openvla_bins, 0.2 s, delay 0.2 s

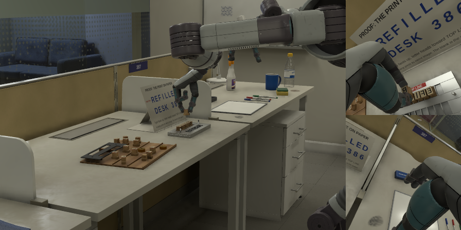R 333 -265 2579, 1 98 20, -81 -11 58, 119, tips 21 -14 152, 30 130 154, 6 130 155. L 55 -29 2378, 3 100 1, 96 -2 -27, 4, tips 22 -40 153, 24 -73 155, 9 -56 78. Base. Camera 555, 0 -98 -20

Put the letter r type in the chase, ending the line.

128 128 128 128 128 128 255 128 128 128 128 128 128 128 128 128 132 136 137 127 131 128 0 128 128 128 128 128 128 128 128 128 128 128 128
